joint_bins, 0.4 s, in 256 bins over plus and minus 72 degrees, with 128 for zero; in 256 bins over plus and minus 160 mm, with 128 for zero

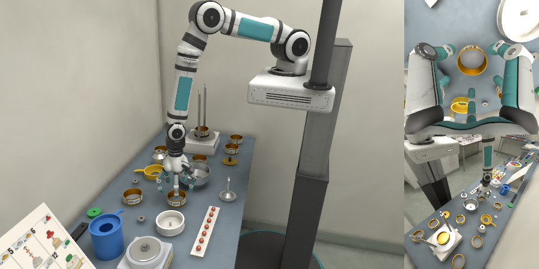R joints -41 68 101 1 11 32, 406 307 83, 0 0 -100, 99 15 0, 102, tips 0 -59 146, 56 -18 146, 35 48 147, -35 48 147, -56 -18 146. Torso joints 918. Base. Camera -49 1170 749, 34 -85 -41, -93 -38 1

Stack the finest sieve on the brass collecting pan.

128 131 125 128 127 128 151 128 132 128 124 129 128 125 125 128 130 124 128 132 129 128 128 128 128 128
